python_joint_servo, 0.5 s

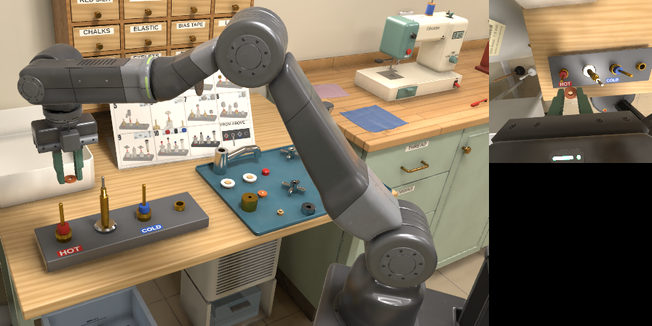R joints -9 49 50 0 81 51, 703 41 192, -1 0 -100, -66 -75 1, 24. Torso joints 426. Camera 158 769 760, 22 -83 -51, -95 -30 9
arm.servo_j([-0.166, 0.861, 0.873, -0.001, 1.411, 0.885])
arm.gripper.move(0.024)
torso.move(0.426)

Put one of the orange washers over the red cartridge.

arm.servo_j([-0.184, 0.941, 0.840, 0.001, 1.359, 0.903])
arm.gripper.move(0.000)
